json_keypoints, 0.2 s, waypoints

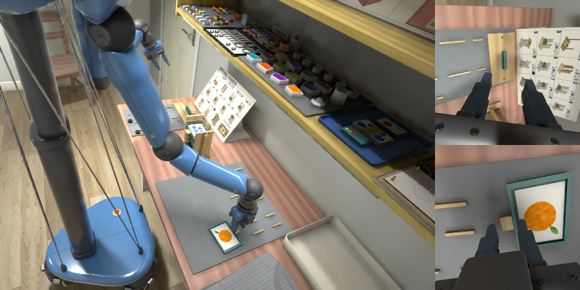R 453 -487 47, 0 0 -100, -100 -9 0, 31. L 422 379 308, 53 0 -85, 83 -23 51, 46. Base. Camera -29 -920 954, 44 63 -64, 88 -44 17
{"right": {"points": [454.0, -486.6, 167.4, 478.7, -484.6, 47.2, 428.2, -489.3, 47.5]}, "left": {"points": [358.6, 379.0, 410.3, 449.1, 371.2, 325.3, 394.9, 386.6, 291.6]}, "base": [0.0, 0.0, 0.000]}

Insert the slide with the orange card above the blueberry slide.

{"right": {"points": [452.2, -486.5, 167.5, 477.4, -484.5, 47.5, 426.9, -489.2, 47.5]}, "left": {"points": [357.0, 379.4, 410.8, 447.6, 371.6, 325.9, 393.5, 387.0, 292.1]}, "base": [0.0, 0.1, 0.000]}
